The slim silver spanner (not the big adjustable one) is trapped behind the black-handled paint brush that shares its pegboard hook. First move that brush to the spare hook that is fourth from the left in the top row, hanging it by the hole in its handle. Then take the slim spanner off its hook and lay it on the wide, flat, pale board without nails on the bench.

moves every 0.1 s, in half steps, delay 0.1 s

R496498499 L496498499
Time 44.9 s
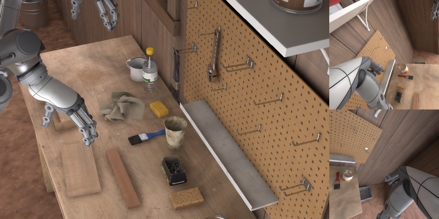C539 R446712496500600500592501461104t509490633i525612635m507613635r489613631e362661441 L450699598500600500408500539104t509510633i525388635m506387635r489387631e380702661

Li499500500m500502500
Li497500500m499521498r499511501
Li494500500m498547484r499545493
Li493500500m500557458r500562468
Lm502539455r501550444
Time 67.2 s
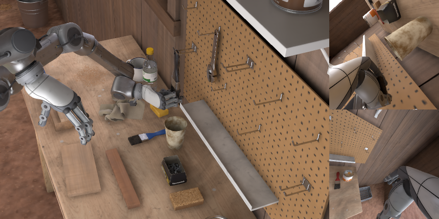C539 R444711497500600500592500461104t509490633i525612635m507613635r489613631e363662441 L520828675593500537463500593014t514476633i519441630m507451567r489453560e417757665

R509504494 L522508488t506453482
Lt506453482
L524508487t506453482
L526508487t506453482
R511502496 L530506486t506453482
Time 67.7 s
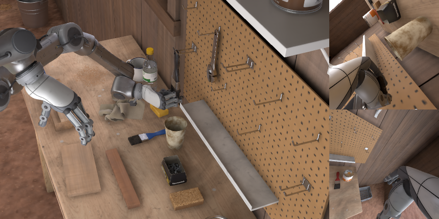C539 R444711496500600500592500461104t509490633i525612635m507613635r489613631e363662441 L520828675593500537463500593014t514476633i519441630m507451567r489453560e417757665

L532506488t506453482
L532504488t506453482
Lt506453482
Lt506453482
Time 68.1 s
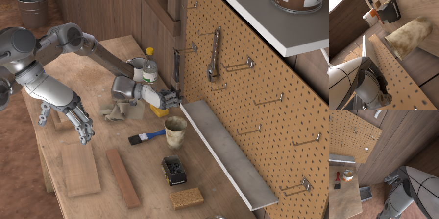C539 R444711497500600500592500461104t509490633i525612635m507613635r489613631e363662441 L520828675593500537463500593014t514476633i519441630m507451567r489453560e417757665

R511504494 Lt506453482
Lt506453482
Lt506453482
Lt506453482
Lt506453482
Lt506453482
L532504488t506453482
L534502486t506453482
L537498483t506453482
L539496480t506453483
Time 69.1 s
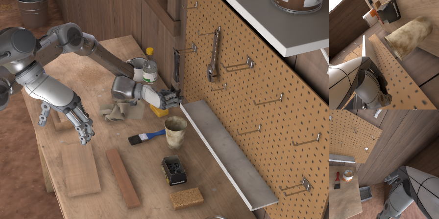C539 R444711497500600500592500461104t509490633i525612635m507613635r489613631e363662441 L520828675593500537463500593015t514477633i519442630m507451566r489453560e417757665

L539494479t506452483
L539492480t506452482
Lt506452482i503520490
L541492478t506452482
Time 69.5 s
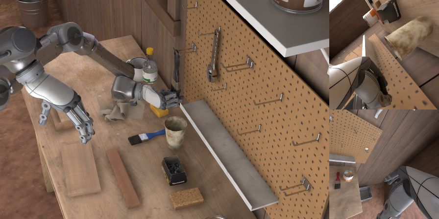C539 R444711497500600500592500461104t509490633i525612635m507613635r489613631e363662441 L520828675593500537463500593015t514478632i519443629m507451566r489453560e417757665

Lt506452482
Lt506451483
Lt506451483i503518491
Lt506451482
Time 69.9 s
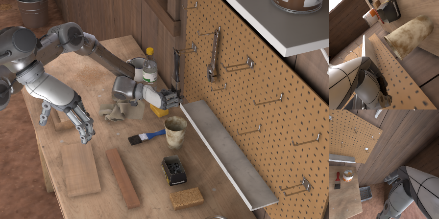C539 R444711497500600500592500461104t509490633i525612635m507613635r489613631e363662441 L521828675593500537463500593015t514479632i519445629m507451566r489453560e417757665

Lt506450482
L535494479t506451483
L525494479t506451483
L515496481t506451483
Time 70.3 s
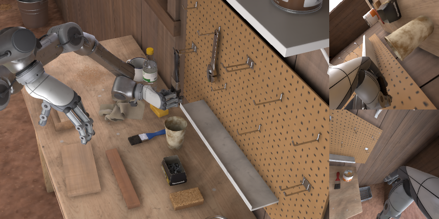C539 R444711497500600500592500461104t509490633i525612635m507613635r489613631e363662441 L521828675593499537463500593015t514479632i519444629m507451566r489453560e417757665

L504498477t506451483
L494498477t506451483
L482500479t506451483
L473502477t506451483
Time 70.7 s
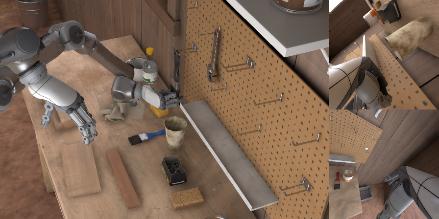C539 R446712497499600500592501461104t509490633i525612635m507613635r489613631e362662440 L520828675593500537463500593014t514478632i519443630m507451567r489453560e416755666

L465504476t506452483
L457504476t506453482
L459504475t506453482i504522489
Lt506453482
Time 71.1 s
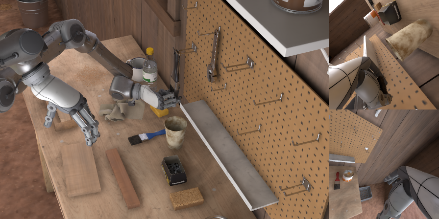C539 R447712497499600500592501461104t509490633i525612635m507613635r489613631e361662440 L518828675593500536464500593015t514476633i518439631m507451567r489453560e415753666

L471504477t506453482i504524488
L484506479t506453482
L492506479t506454482
L502508479t506454482
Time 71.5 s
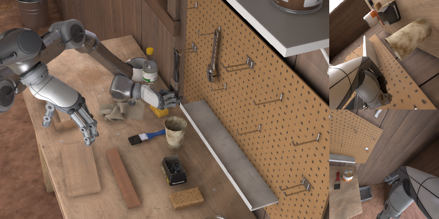C539 R445712497500600500592500461104t509490633i525612635m507613635r489613631e361662440 L519828675593500537463500593014t514475633i519439631m507451567r489453560e415754666

R499500494 L512508479t506454482
L517508481t506454482
L515508483t506454482
L517508481t506454482
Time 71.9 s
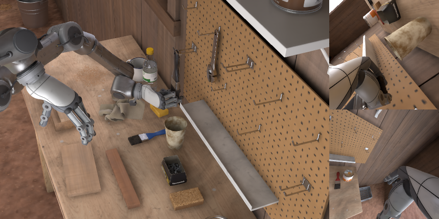C539 R444711497500600500592500461104t509490633i525612635m507613635r489613631e362662440 L520828675593499536464499593014t514475633i519440631m507451567r489453560e416757665

Lt506454482
Lt506454482
Lt506453482
Lt506453482
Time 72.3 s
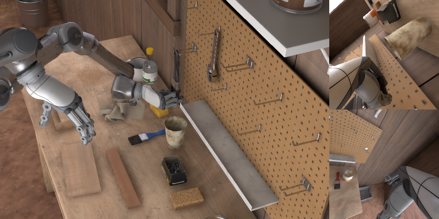C539 R444711497500600500592500461104t509490633i525612635m507613635r489613631e363662441 L520828675593500536464500593014t514476633i519441630m507451567r489453560e417757665

Lt506453482
Lt506453482
L517506481t506453482
L513502473t506453482
L509498464t506453482
L505496460t506452482
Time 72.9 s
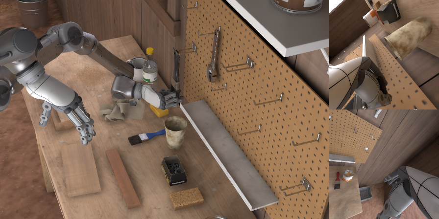C539 R445711497500600500592500461104t509490633i525612635m507613635r489613631e363662441 L520828675593500537463500593015t514478633i519442630m507451567r489453560e416756665

L499496462t506451482i503520490
L495496460t506451482
R499500484 L490496459t506451482
L488496457t506450482
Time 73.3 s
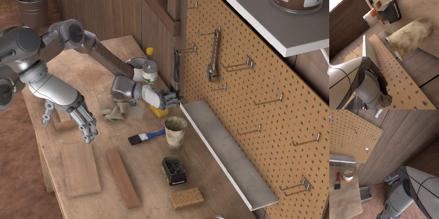C539 R446712498500600500592500461104t509490633i525612635m507613635r489613631e362662440 L520828674593500537463500593016t514479633i519444629m507451567r489453560e416754666

L484496456t506450482
R493500487 L479496455t507449482
L477496455t507449481
L477496455t507449481
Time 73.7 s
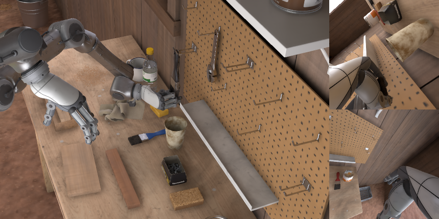C539 R446712498499600500592501461104t509490633i525612635m507613635r489613631e362662439 L519828674593500536464500593017t514481633i519444629m507451567r489453560e415753666

Lt507449481
L479496455t507449481
Lt507449481
Lt507448481
Lt507448481
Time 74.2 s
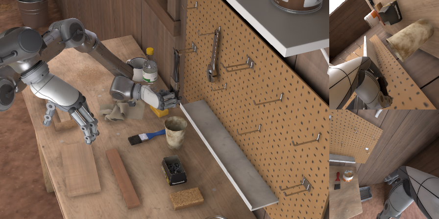C539 R446712498499600500592501461104t509490633i525612635m507613635r489613631e361662439 L519828674593500536464500593017t513481633i520444630m507451567r489453560e415753666

Lt507448481
L484498456t507448481
L490500459t507448481
L495502460t507448481
L499504462t507448481
L506504464t507448481
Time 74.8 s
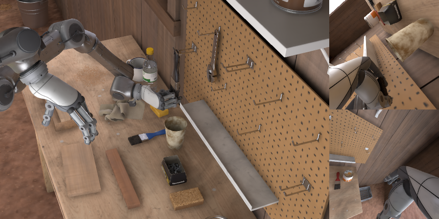C539 R445712497500600500592500461104t509490633i525612635m507613635r489613631e361662439 L519828674593500536464500593017t514481633i519444629m507451567r489453560e416754666

L510504468t507449481
L517504470t507449481
L523504471t507449482
R504502491 L523504471t507449482
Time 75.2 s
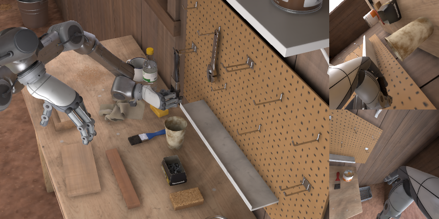C539 R444711497500600500592500461104t509490633i525612635m507613635r489613631e362662440 L520828674593500537463500593016t514481633i520445629m507451567r489453560e416756665

Lt507449482
Lt507449482
Lt507449482
Lt507449482
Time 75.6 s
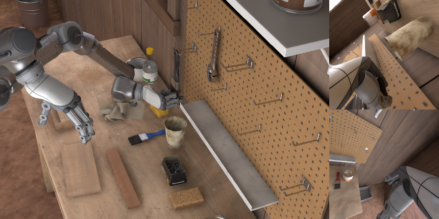C539 R444711497500600500592500461104t509490633i525612635m507613635r489613631e362662440 L520828674593500537463500593016t514480633i520446629m507451567r489453560e417756665

Lt506449482
Lt506449482
Lt506449482
L519504472t506450482
L507502474t506450482
L494502477t506450482
L484500479t506450482
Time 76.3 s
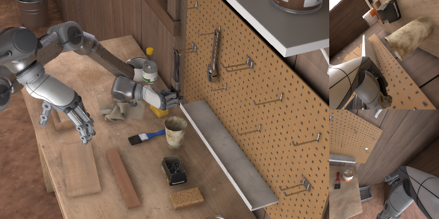C539 R445711497500600500592500461104t509490633i525612635m507613635r489613631e362662440 L520828675593500537463500593015t514480632i520445629m507451567r489453560e416756665

R502500491 L472500483t506450483
L468500482t506451483
L464500482t506452483
L458498481t506453482
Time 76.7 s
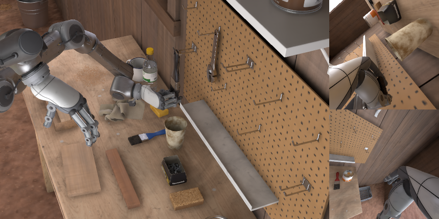C539 R447712496499600500592501461104t509490633i525612635m507613635r489613631e362662440 L519828675593500537463500593015t514477633i519441630m507451567r489453560e415753666

L456498482t506454482
L456498480t505455482i503525487
R482496493 L456500480t505455482i503527487
L456500480t505456482
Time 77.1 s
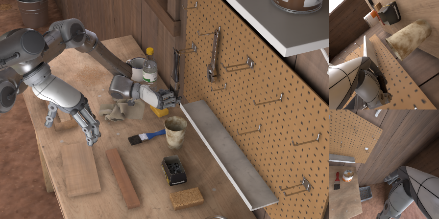C539 R447712497499600500592501461104t509490633i525612635m507613635r489613631e361662440 L518828675593500537463500593014t515474633i520436632m507451568r489453560e414752666

L453500478t505456481
Lt505457482i503529486
Lt505457482
Lt505457481
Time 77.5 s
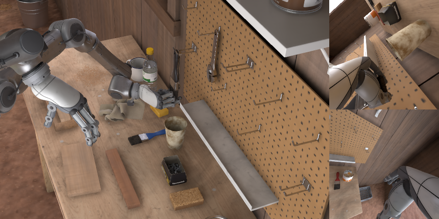C539 R447712497499600500592501461104t509490633i525612635m507613635r489613631e361662440 L517828676593499537463500593014t515473633i519434632m507451568r489453560e414752667

Lt505457481
L459500475t505457481
Lt505457481
Lt505457482
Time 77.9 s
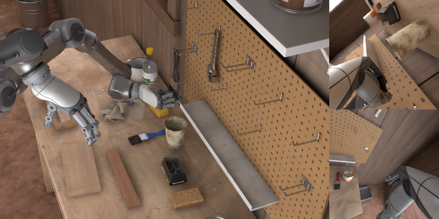C539 R447712497499600500592501461104t509490633i525612635m507613635r489613631e361662440 L517828676593499537463500593014t515472633i519434632m507451568r489453560e414752667

Lt505457482
L464500468t505457481
L468500461t505457481
R486496492 L474500458t505456482
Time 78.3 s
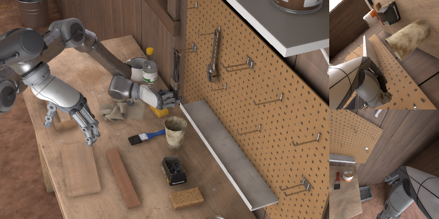C539 R447712497499600500592501461104t509490633i525612635m507613635r489613631e361662439 L517828675593499537463499593015t515474634i519435632m507451568r489453560e414752667

L479500455t505455481
L485502452t506454481
L489502451t506453481
L492502455t506451481i504524488e511512494
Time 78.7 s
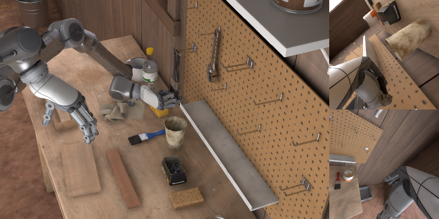C539 R446712498499600500592500461104t509490633i525612635m507613635r489613631e361662439 L518828674593499537463499593017t514479634i519441630m507451567r489453560e414753666

L494504458t506450481
L497504460t507449481
L499504464t507449481
L504504467t507448481i504520490
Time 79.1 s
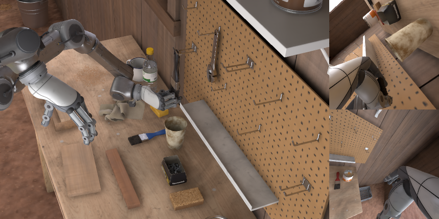C539 R445712497500600500592500461104t509490633i525612635m507613635r489613631e362662439 L519828674593500537463499593018t513481633i519444630m507451567r489453560e416754666

L509504472t507448481
L514506477t507448481
L519506480t507448482
L519506480t507449482
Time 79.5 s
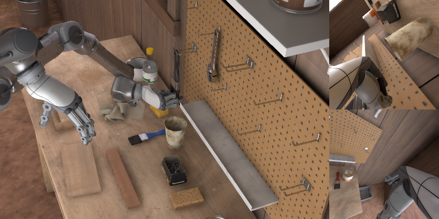C539 R444711496500600500592500461104t509490633i525612635m507613635r489613631e362662440 L520828675593500538462499593016t514480633i519444630m507451567r489453560e417756665

L517506481t507449482
Lt507450482
L519506480t507450482
R507502493 L516506479t506450482
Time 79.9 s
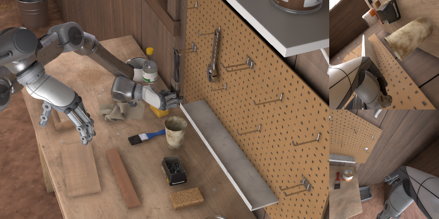C539 R444711497500600500592500461104t509490633i525612635m507613635r489613631e363662441 L520829675593500538462499593016t514479633i519444630m507451567r489453560e417756665

Lt506450482
Lt506450482
Lt506450482
L515504481t506450482
L504500487t506450482
L489496494t506451482
L477492498t506451482
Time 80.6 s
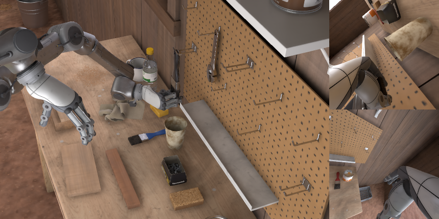C539 R445712496500600500592500461104t509490633i525612635m507613635r489613631e362662440 L519828675593500537463500593015t514477633i518441630m507451568r489453560e417755665

L467488500t505453483i504522488
L460486501t505456484i505525487
L456486502t505456482
L454488503t505458482
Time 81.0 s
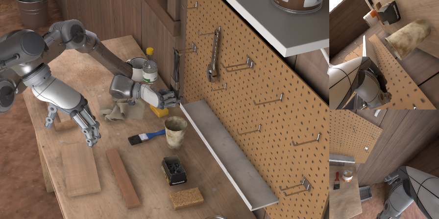C539 R448712496499600500592501461104t509490633i525612635m507613635r489613631e362662440 L518828676593500537463500593013t515471633i518433632m507451569r489453560e415753666

L450486503t505459482
L449486501t505461482
L453488501t504463483
L459488510t504465483i505539484
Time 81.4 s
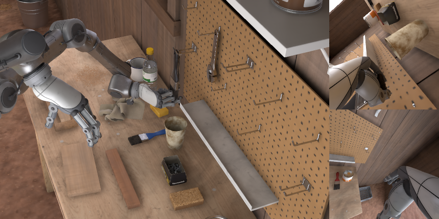C539 R448712496499600500592501461104t509490633i525612635m507613635r489613631e361661440 L517828678593500538462499593010t516464632i518425633m507451568r489453560e414752667

L465488521t503467484
L473488521t503469484i505544483
L481490518t502473486
L487490517t502475487
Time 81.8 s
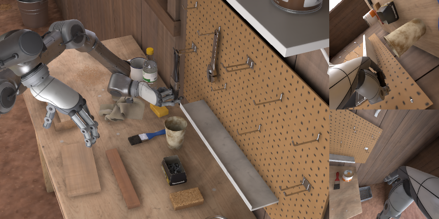C539 R446712495499600501592501461104t509490633i525612635m507613635r489613631e361661440 L517828680593499538462499593007t518456630i519415634m507451568r489453560e414754666

L493490520t502475487
L500490520t502476487
L504490522t502476487
L504490524t502476487
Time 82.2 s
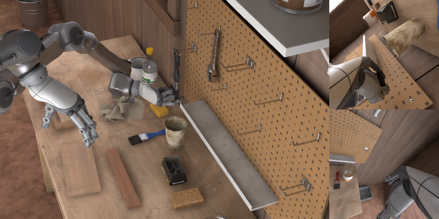C539 R445712495499600500592501461104t509490633i525612635m507613635r489613631e362661441 L517828680593499537463499593006t518455630i519415634m507451568r489453560e415756666

L504490524t502476487
Lt502476487
Lt502476487
Lt502477487
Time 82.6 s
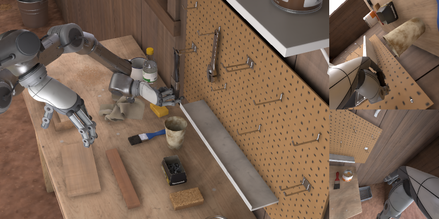C539 R446712495499600500592501461104t509490633i525612635m507613635r489613631e362661441 L517828680593499536464499593006t518455630i519415634m507451568r489453560e415757666

Lt502477487
Lt502477487
Lt502477487
L504490522t502477487
L502490510t502477487
L500492498t502476487
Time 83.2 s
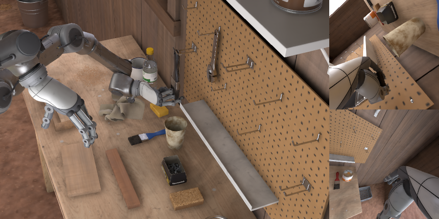C539 R446712495499600500592501461104t509490633i525612635m507613635r489613631e363662441 L517828680593499536464499593006t518455630i519416634m507452568r489453560e415757666

L496494489t502476487
L492494479t502474487
R495498495 L488494470t503472486i505544485
R492498491 L485496462t503470485i504540486
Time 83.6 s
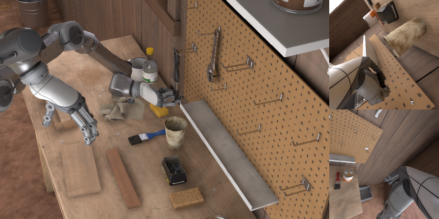C539 R446712497499600500592501461104t509490633i525612635m507613635r489613631e362662441 L518828678593499537463499593008t517462631i518425633m507452566r489453560e415754666

R490498490 L480496457t504466484i505535488
L475496454t504462483i505534486
R490498488 L475496454t505458482i505531486
L473494456t505455482
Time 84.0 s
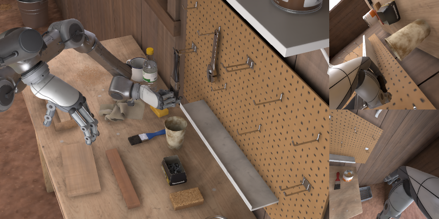C539 R447712498499600500592501461104t509490633i525612635m507613635r489613631e362662439 L518828675592500538462500592015t514475633i518436632m507451567r489453560e415753667

L472494456t506453481
L473494454t506452481
L473494456t506451481
Lt506450481i504524488
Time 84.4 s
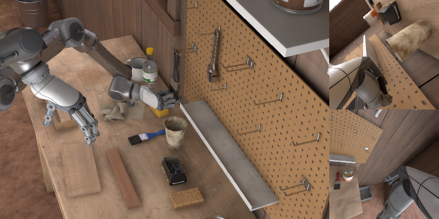C539 R447712497499600500592501461104t509490633i525612635m507613635r489613631e361662439 L518828674593500538462500593018t514480634i518440631m507451567r489453560e415752666

Lt506449480
Lt507449480
Lt507448481
R492498489 L473494462t507448481
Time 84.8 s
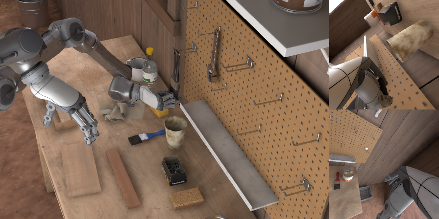C539 R446712497499600500592501461104t509490633i525612635m507613635r489613631e361662438 L518828674593500537463501593019t513481634i519440631m507451567r489453560e415752666

Lt507448480
L481490465t507448480
L490486467t507447480
L496482468t507448480
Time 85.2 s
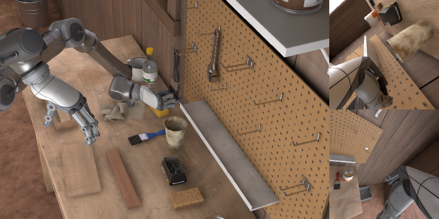C539 R446712497499600500592501461104t509490633i525612635m507613635r489613631e361662439 L518828674593500536464501593019t513481634i520441631m507451567r489453560e415753666

L503480471t507448480
L509480472t507448480
L514480475t507449481
L520480478t507449481
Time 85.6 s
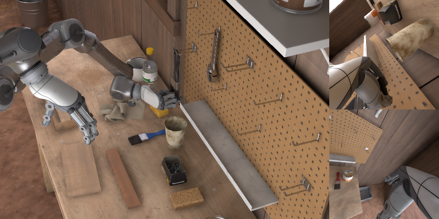C539 R446712497499600500592500461104t509490633i525612635m507613635r489613631e362662439 L519828675593500537463501593018t514480634i520441630m507451567r489453560e415754666

R496500491 L527480479t507449481
R500500492 L532482478t506450481
L537486479t506450482
L539488480t506451482i502519490
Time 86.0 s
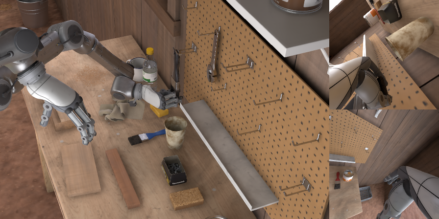C539 R444711497500600500592500461104t509490633i525612635m507613635r489613631e362662440 L520828675593500537463501593015t514479633i520444629m507451567r489453560e416756665

L543490482t506451482
Lt506451482i502518491
L542490484t506451482
L540490486t506451482
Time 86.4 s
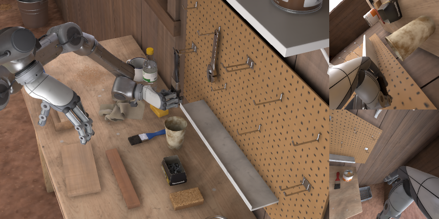C539 R444711497500600500592500461104t509490633i525612635m507613635r489613631e363662440 L520828674593499537463501593015t514479633i520445629m507451566r489453560e417757665

R511504494 Lt506451482
Lt506451483
L539490491t506451483
L537490489t506451483
L529492482502498498500t506451482
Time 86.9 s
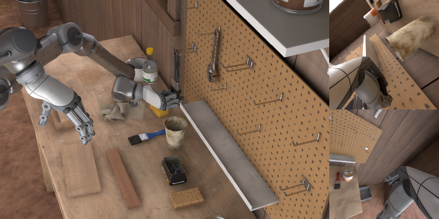C539 R444711497500600500592500461104t509490633i525612635m507613635r489613631e363662441 L520828674593499537463501593015t514478632i520445629m507451566r489453560e417757665

L522494474503498493500t506451483
L517494470505498493500t506451483
L514494467505498493500t506451483
L509492464504498491500t506451483
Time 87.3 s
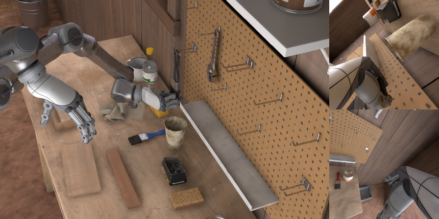C539 R445711498500600500592500461104t509490633i525612635m507613635r489613631e363662440 L520828673592494538462501593015t514479632i520446628m507451567r489453560e416758665

L507492462504500491500t506451483
L507494462505500493500t506450483
L507492462t506449482
L507492462t506449482
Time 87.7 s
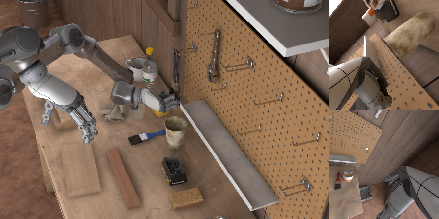C539 R445712498500600500592500461104t509490633i525612635m507613635r489613631e362662439 L520828673592490537463500593016t514480633i520446628m507451567r489453560e416759666

Lt506449482
Lt506449482
Lt506449482
Lt506449482
Lt506448482
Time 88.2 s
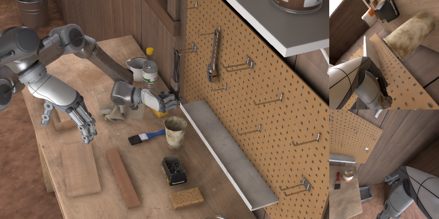C539 R445712498500600500592500461104t509490633i525612635m507613635r489613631e362662439 L520828672592490537463500593016t513481633i520447628m507451567r489453560e416759666

L506492464t506448482
L494494467t506448482
L484496466t506448482
L477496466t506449482
